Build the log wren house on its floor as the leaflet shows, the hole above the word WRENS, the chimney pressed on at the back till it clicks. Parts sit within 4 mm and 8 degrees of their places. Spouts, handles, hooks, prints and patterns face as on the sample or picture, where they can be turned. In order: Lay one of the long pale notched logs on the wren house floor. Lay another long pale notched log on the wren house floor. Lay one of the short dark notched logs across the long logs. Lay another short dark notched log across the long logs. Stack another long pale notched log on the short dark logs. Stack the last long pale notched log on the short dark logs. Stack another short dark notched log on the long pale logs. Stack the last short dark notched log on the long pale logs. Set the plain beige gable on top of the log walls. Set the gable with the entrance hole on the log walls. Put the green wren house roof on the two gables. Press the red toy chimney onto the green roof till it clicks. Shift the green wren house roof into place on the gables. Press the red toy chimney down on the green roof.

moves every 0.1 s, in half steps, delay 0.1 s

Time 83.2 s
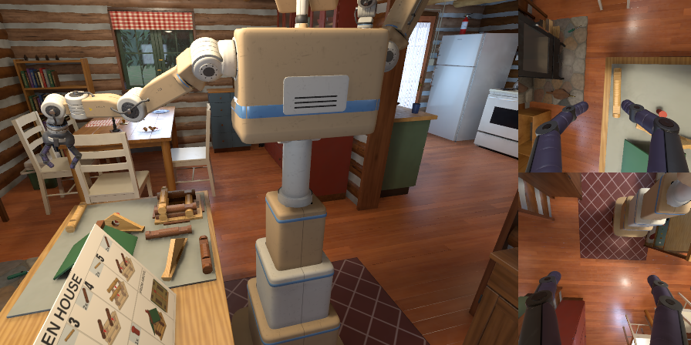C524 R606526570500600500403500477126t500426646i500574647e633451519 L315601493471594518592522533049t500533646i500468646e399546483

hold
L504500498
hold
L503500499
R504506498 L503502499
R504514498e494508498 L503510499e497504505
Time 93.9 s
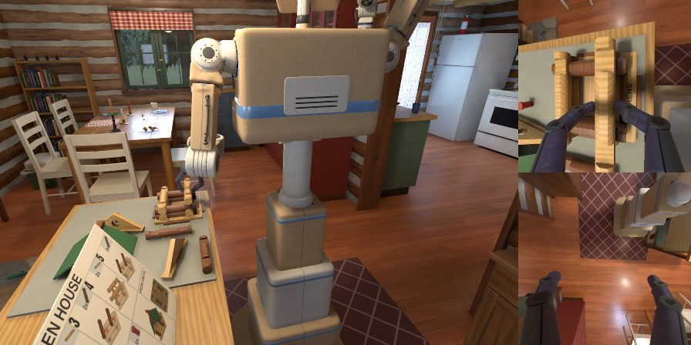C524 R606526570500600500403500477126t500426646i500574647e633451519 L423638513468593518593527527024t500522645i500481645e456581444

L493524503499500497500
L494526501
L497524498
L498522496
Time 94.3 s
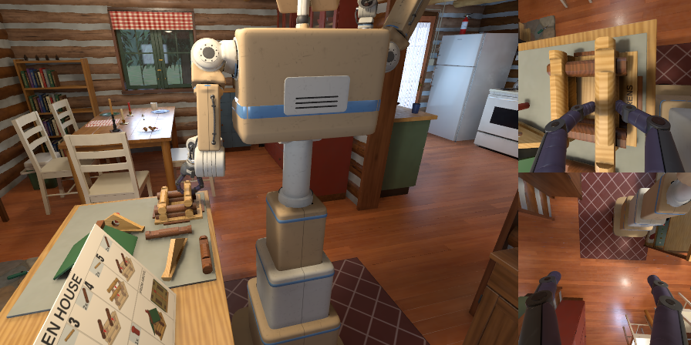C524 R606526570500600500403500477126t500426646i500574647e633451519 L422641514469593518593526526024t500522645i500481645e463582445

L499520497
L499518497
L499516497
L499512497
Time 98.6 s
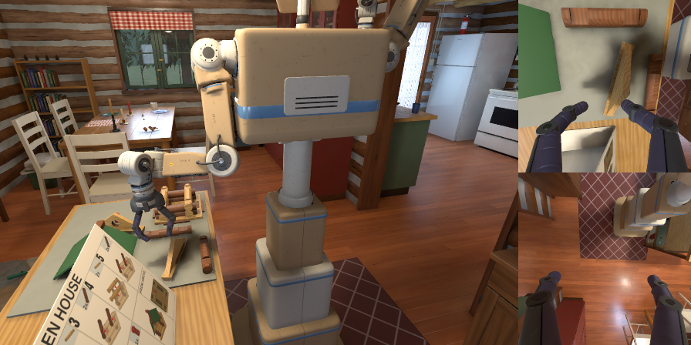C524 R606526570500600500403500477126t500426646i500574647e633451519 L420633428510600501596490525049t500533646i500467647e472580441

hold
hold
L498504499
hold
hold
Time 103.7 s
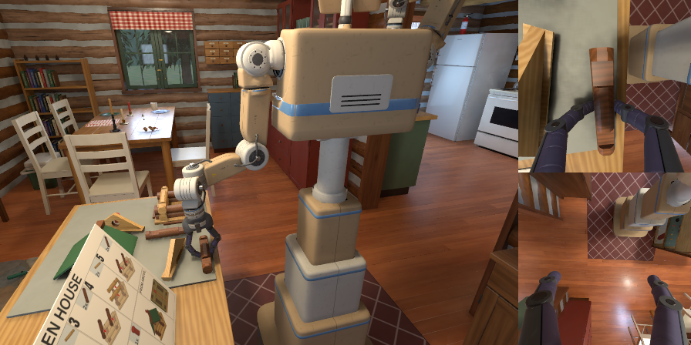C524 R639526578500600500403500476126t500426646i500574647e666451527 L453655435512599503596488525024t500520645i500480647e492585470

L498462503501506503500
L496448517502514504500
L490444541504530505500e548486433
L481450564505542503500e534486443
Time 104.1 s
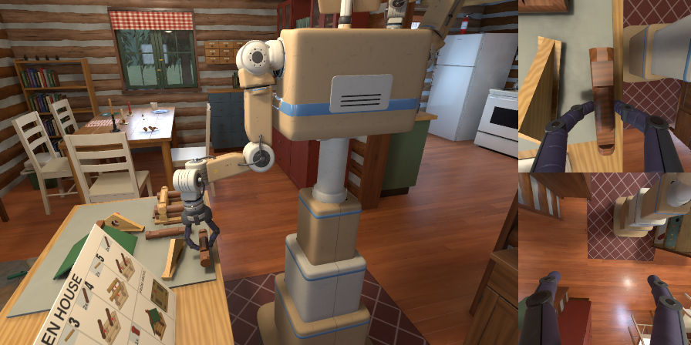C524 R639526577500600500403500476126t500426646i500574647e665451527 L452646438510599503598490518024t500520645i500480647e501583460

L464458586504552505500e512490460
L450468596503554507500e487494475
L439478599502552508500e464498486
L432482602502552508500
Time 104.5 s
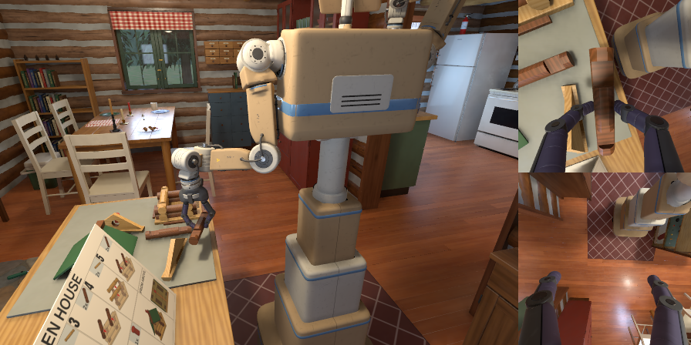C524 R639526577500600500403500476126t500426646i500574647e665451527 L446638452508600501599492488024t500520645i500480647e502582455

L432486599500550507500
L433488600500548507500
L436490604501548506500
L441492607501546506500
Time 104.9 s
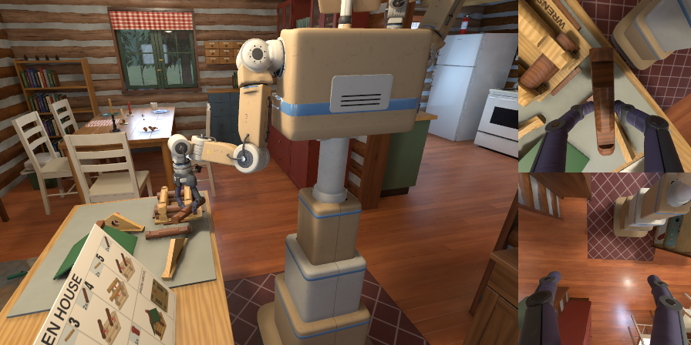C524 R638526578500600500403500476126t500426646i500574647e666451527 L433635473503600498589496454024t500520645i500480647e490583456

L444494609501548503500
L450496608499548502500
L450498611498550499500
L451498609497550498500
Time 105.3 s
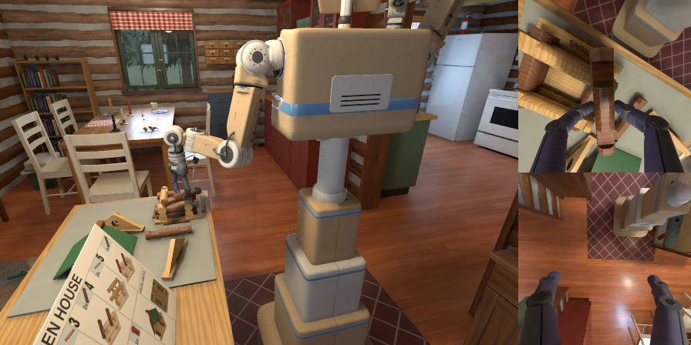C524 R638526578500600500403500476126t500426646i500574647e666451527 L421633496501600496568497427024t500520645i500480647e477583468

L453500603496548495500
L456502595496544495500
L462504578495538497500
L469506559495530497500
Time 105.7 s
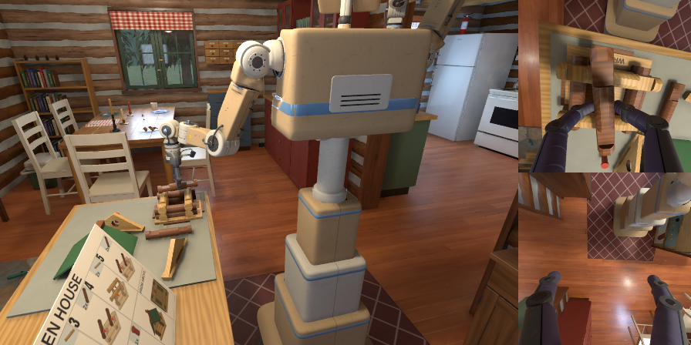C524 R638526578500600500403500476126t500426646i500574647e666451527 L412633517503600492540491409024t500520645i500480647e465578485

L481508538497520498500
L489508524498512499500
hold
L499502502
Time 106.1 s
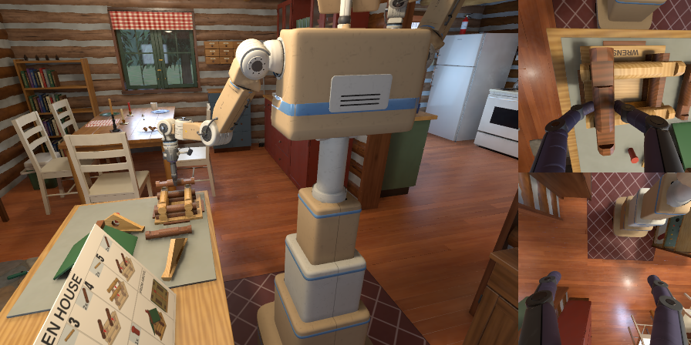C524 R638526578500600500403500476126t500426646i500574647e666451526 L407634526503599488524487404024t500520645i500480647e460573495

L501502498502500501500
L501502498
hold
hold
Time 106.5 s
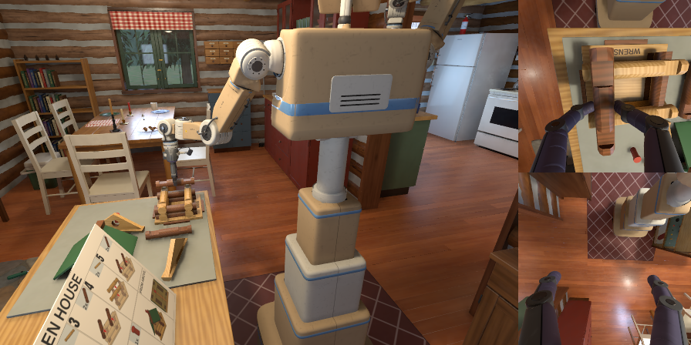C524 R638526578500600500403500476126t500426646i500574647e666451526 L407635527503599488524488404024t500520645i500480647e460573495

hold
L501500498
hold
hold
L501500498
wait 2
L500506496504500500500
L500512496508500503500
L500518496508500503500
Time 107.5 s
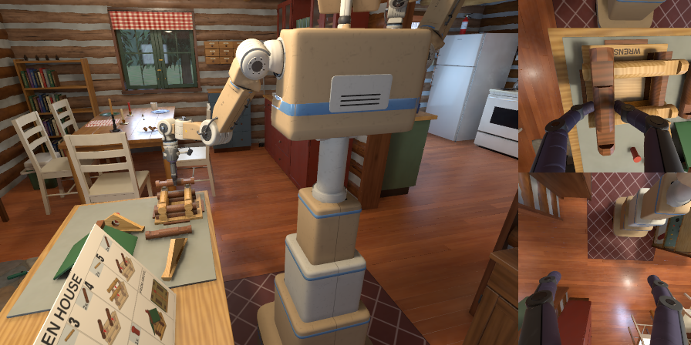C524 R638526578500600500403500476126t500426646i500574647e666451527 L407635527503599489524489404024t500520645i500480647e460573495

L501520498
L501518498
L500518500
L500516500
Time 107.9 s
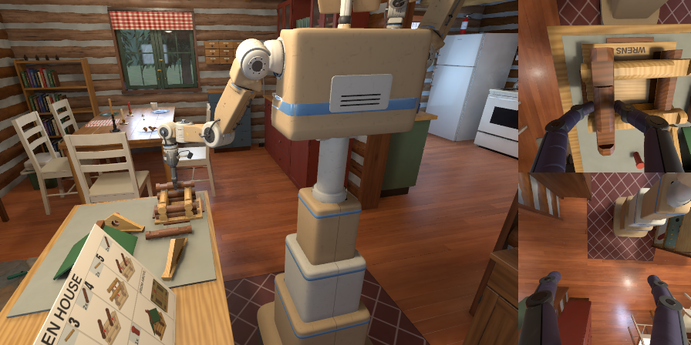C524 R638526578500600500403500476126t500426646i500574647e666451527 L407638527502600492524492403024t500520645i500480647e462574495

L501516498
hold
hold
hold
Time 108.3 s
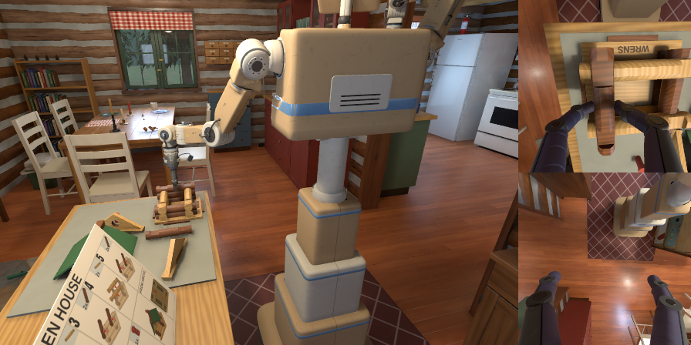C524 R638526578500600500403500476126t500426646i500574647e666451527 L407641527502600492524492403024t500520645i500480646e462574496

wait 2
Lt500489496i500519493
L501500498t500499500i500501500
Lt500502500i500498500
Lt500504500i500496500
Lt500510500i500490500
L501500498t500512500i500489499
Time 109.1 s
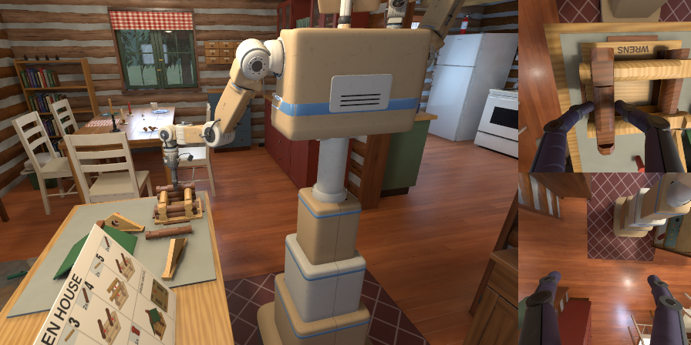C524 R638526578500600500403500476126t500426646i500574647e666451527 L407641527502600492524492403031t500524645i500476647e462574496

L499490497t500507500i500493499
L499476497i500497500
L502460489502500501500
L505454474504500500500
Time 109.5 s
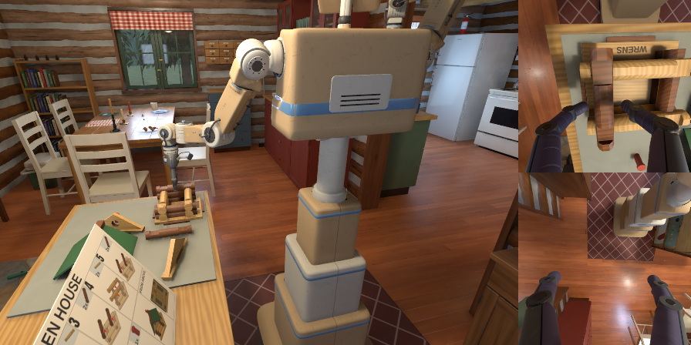C524 R638526578500600500403500476126t500426646i500574647e666451527 L407638526502600492524492403048t500533646i500468646e462574495

L513462439504500500500
L519480408506500502500
L523504386504500500500
L523524375
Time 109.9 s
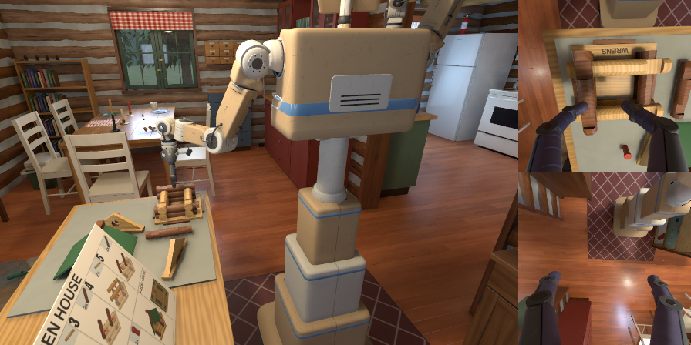C524 R638526578500600500403500476126t500426646i500574647e666451526 L409631516501600496524496403049t500532646i500467647e466578485

L524536373501500498500
L525540376e547516452
L522540374502500501500e544512464
L517540378
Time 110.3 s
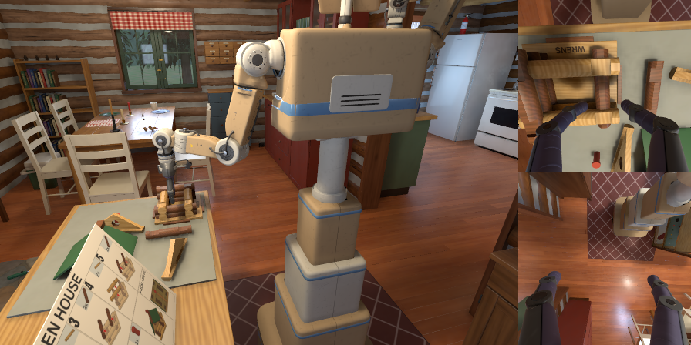C524 R638526578500600500403500476126t500426646i500574647e666451527 L414636491501600498524498403049t500532646i500467647e477583474

L511538391502500501500
L503536410
L499530438
L495522463499500502500
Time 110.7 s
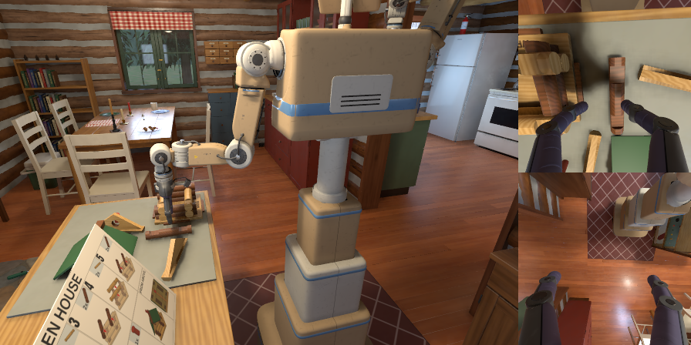C524 R639526577500600500403500476126t500426646i500574647e666451527 L416643469501600500524500403049t500532646i500467647e482584473

L498512484
hold
L501504498
hold
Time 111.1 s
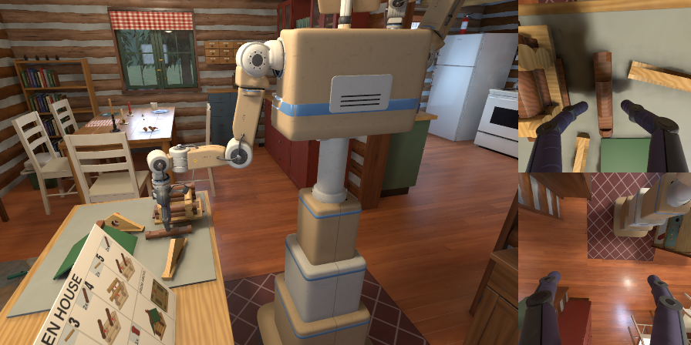C524 R638526578500600500403500476126t500426646i500574647e666451527 L416646464500600500524500403049t500532646i500467647e482584473

hold
hold
L499512497t500496501i500505500
L498524499500498500500
L498536499t500496500i500505500
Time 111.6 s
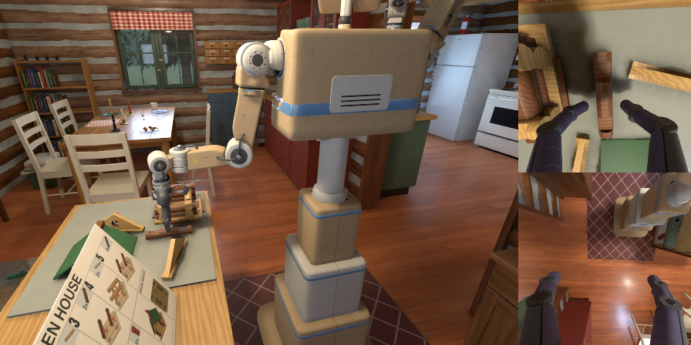C524 R638526578500600500403500476126t500426646i500574647e666451527 L416648465500600500524500403043t500530646i500470647e481584474

L498538499t500494500i500506500
L501536498t500494500i500506500
L501526498t500495500i500506500
L501516498t500495500i500506500
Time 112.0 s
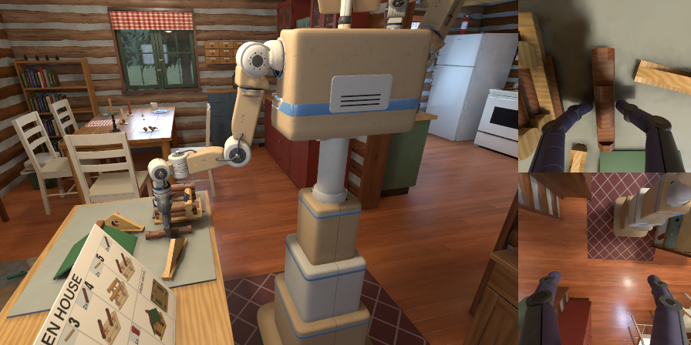C524 R638526578500600500403500476126t500426646i500574647e666451527 L415654465500600500525500403031t500524646i500476647e480584475

Lt500495500i500506500
Lt500499499i500502499
Lt500491496i500515494
Lt500482493i500527488
Lt500476490i500534483
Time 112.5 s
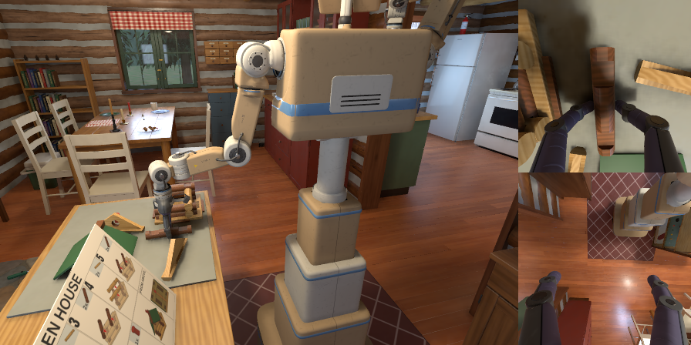C524 R638526578500600500403500476126t500426646i500574647e666451527 L415656465500600500525500403025t500521646i500480646e480584476

hold
Lt500477490
L501500498
L499492497
L500480500
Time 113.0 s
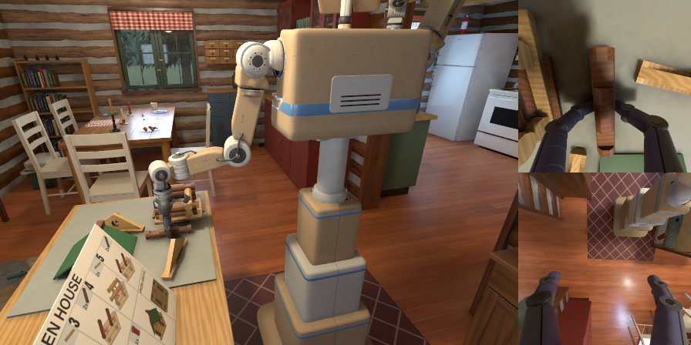C524 R638526578500600500403500476126t500426646i500574647e666451527 L415655465500600500525500403023t500520645i500480646e480584476

L501468513
L504456531
L504442553
L505434570
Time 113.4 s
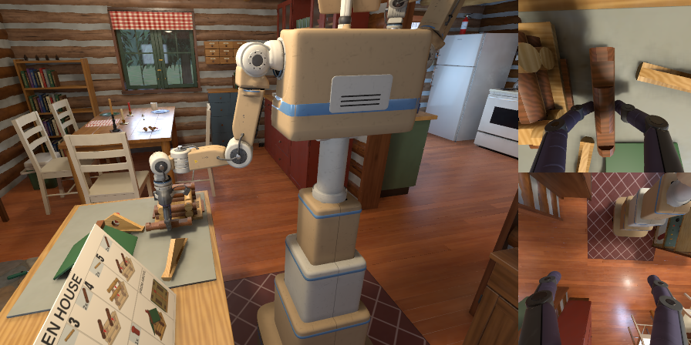C524 R638526578500600500403500476126t500426646i500574647e666451527 L416646471500600500525500403023t500520645i500480646e482584473

L504434579500502500500
L502444582
L494464579
L489486569
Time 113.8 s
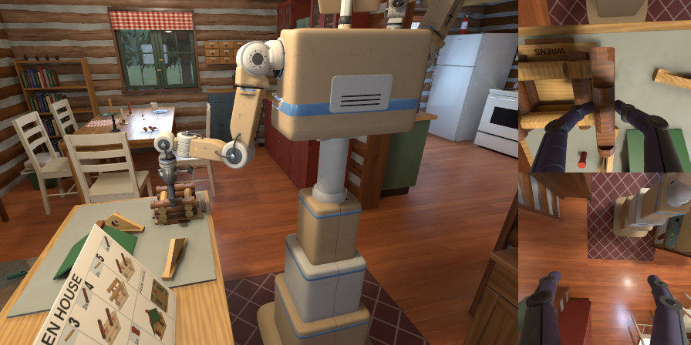C524 R639526578500600500403500476126t500426646i500574647e666451527 L416635486499600499524499403023t500520645i500480646e481584471

L489502550
L493510529
L497508512
hold
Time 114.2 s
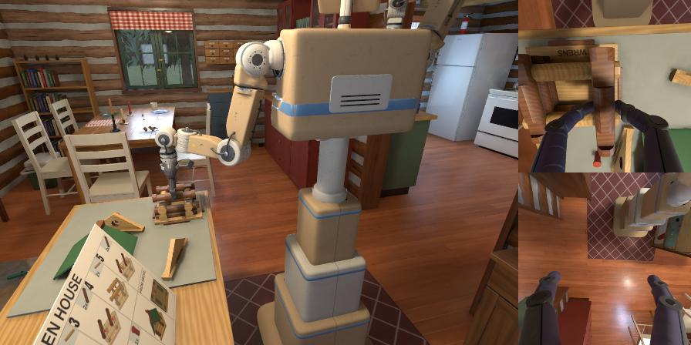C524 R638526578500600500403500476126t500426646i500574647e666451527 L414635495500600499524499403023t500520645i500480646e477583474

hold
hold
hold
L499510497503500499500
L500520496504500500500
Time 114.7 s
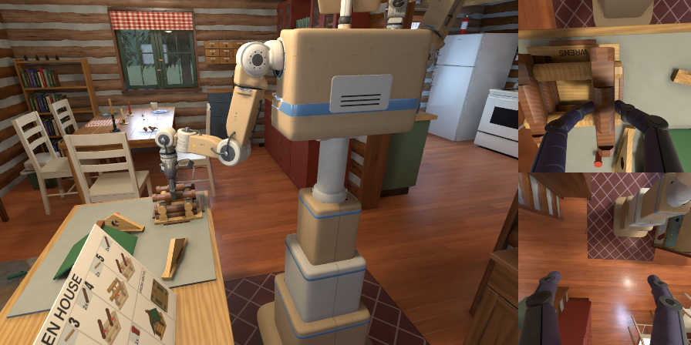C524 R638526578500600500403500476126t500426646i500574647e666451527 L414635495500600499524500403023t500520645i500480646e477583474

L502522497
L501520498
L501518498
L501518498
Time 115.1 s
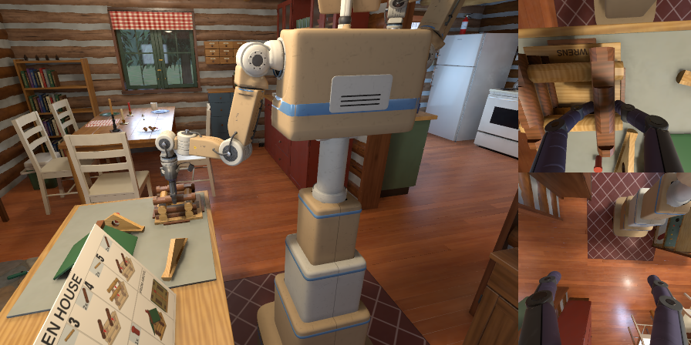C524 R638526578500600500403500476126t500426646i500574647e666451527 L414638495500600501524501403023t500520645i500480646e478583477

L501516498
L499514497
L499510497
hold
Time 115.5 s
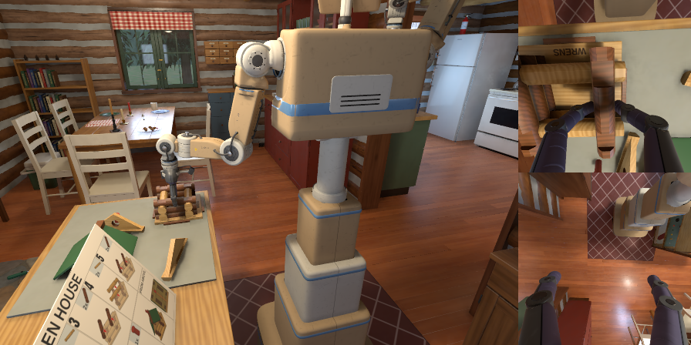C524 R638526578500600500403500476126t500426646i500574647e666451527 L414641495500600501524501403023t500520645i500480646e479583478

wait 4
Lt500483493i500526489
L501502498t500494498i500509497
Lt500501500i500499500
Lt500503500i500497500
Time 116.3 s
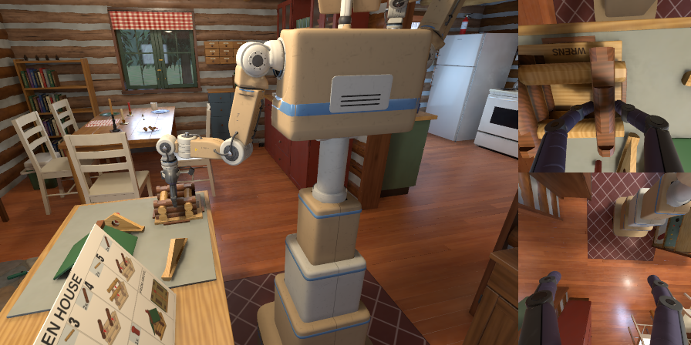C524 R638526578500600500403500476126t500426646i500574647e666451527 L414641495499600501524501403025t500521646i500479646e479584478

L499502497t500505500i500496500
L499500497t500508500i500492500
L499490497
L500478496i500496500
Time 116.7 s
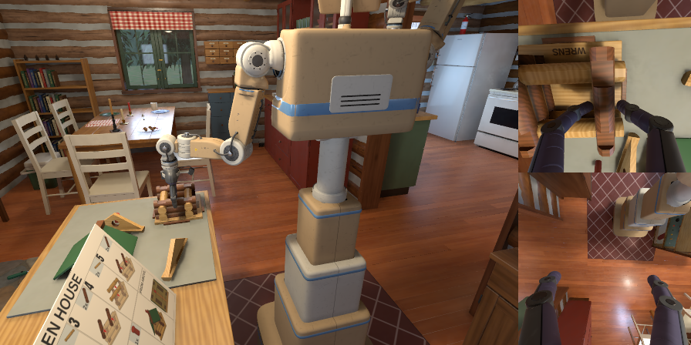C524 R638526578500600500403500476126t500426646i500574647e666451527 L414641495499600501524501403038t500528646i500473646e479584478

L503464492500494500500
L504456483500488500500
L508458462503472499500e494498461
L514470438503458499500
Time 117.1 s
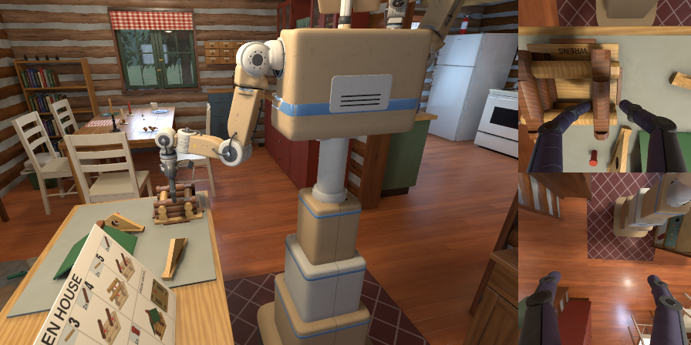C524 R638526578500600500403500476126t500426646i500574647e666451527 L415632492499600502533502406043t500530646i500471646e478583472

L521484411501444498500
L528496394499438497500
L530504384498434499500
L531510382497432498500
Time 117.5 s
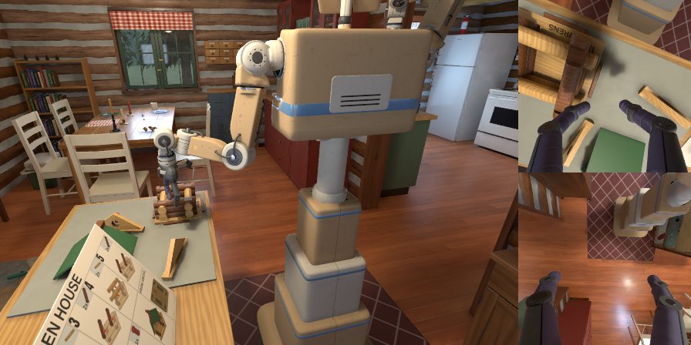C524 R638526577500600500403500476126t500426646i500574647e666451527 L419630474499600502565502424043t500530646i500471646e482584465

L530512379497432498500
L529514376498430496500
L527512387498436499500
L524510399498442499500
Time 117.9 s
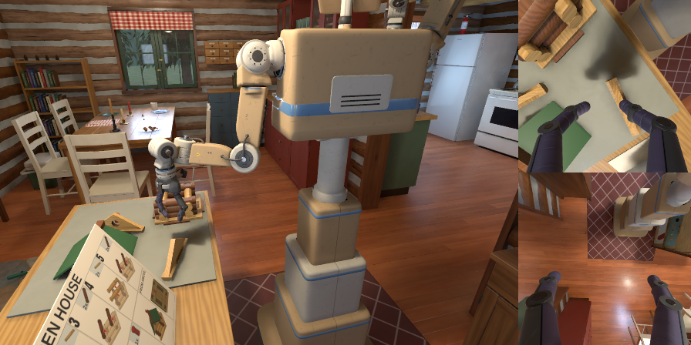C524 R639526578500600500403500476126t500426646i500574647e665451527 L425632450500600501593500463043t500530646i500471646e487583459

L521508416498454499500
L516508434498464499500
L509510456498476499500
L506510473498486499500
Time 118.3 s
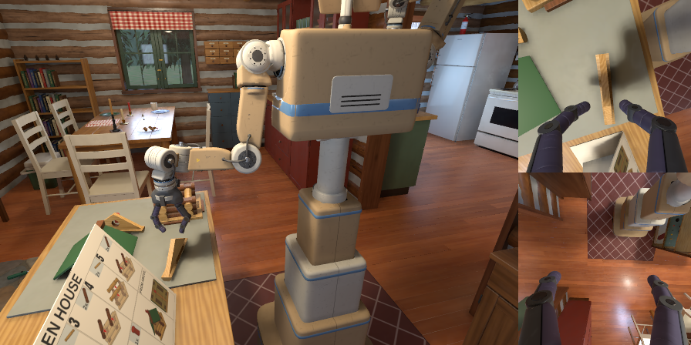C524 R638526577500600500403500476126t500426646i500574647e665451527 L429633435500600501600500493043t500530646i500471646e487583457

L503508488
hold
L501504498500500500500
hold
hold
